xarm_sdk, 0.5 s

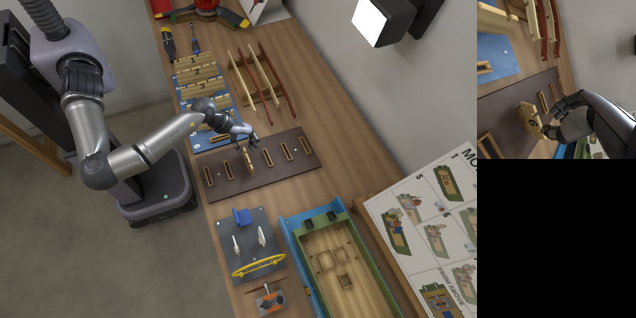R 468 -399 90, 0 -40 -92, 99 9 -5, 21, tips 13 23 105, 18 57 105, 3 57 105, -10 57 102. Base. Camera 333 -822 843, 12 46 -88, 95 -32 -4
arm.set_servo_cartesian([468.1, -398.9, 89.9, -177.1, 23.6, 96.5])
arm.set_gripper_position(227)
arm.move_thumb(13.1, 22.7, 104.6)
arm.move_index(17.5, 57.0, 105.0)
arm.move_middle(2.9, 56.7, 105.3)
arm.move_ring(-10.4, 57.0, 102.2)
base.move(0.0, 0.0, 0.0)

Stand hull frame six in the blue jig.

arm.set_servo_cartesian([470.7, -405.2, 77.3, -177.7, 23.8, 93.0])
arm.set_gripper_position(222)
arm.move_thumb(13.2, 22.6, 104.6)
arm.move_middle(2.9, 56.6, 105.4)
arm.move_ring(-10.4, 56.7, 102.3)
